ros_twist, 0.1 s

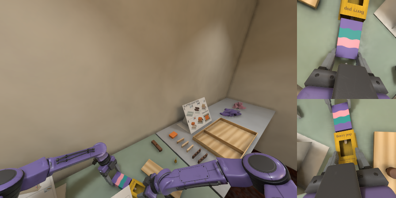R 447 46 911, 21 54 -82, 93 -36 0, 55. L 517 230 888, -15 -38 -91, -93 37 0, 64. Base. Camera 142 3 1585, 92 3 -39, 4 -100 0

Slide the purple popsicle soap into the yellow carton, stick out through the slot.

right_twist: {linear: {x: 0.000, y: 0.000, z: 0.000}, angular: {x: 0.00, y: 0.00, z: 0.00}}
right_gripper: {position: 0.055}
left_twist: {linear: {x: -0.027, y: -0.060, z: -0.006}, angular: {x: 0.00, y: 0.00, z: 0.00}}
left_gripper: {position: 0.058}
cmd_vel: {linear: {x: 0.000, y: 0.000}, angular: {z: 0.00}}
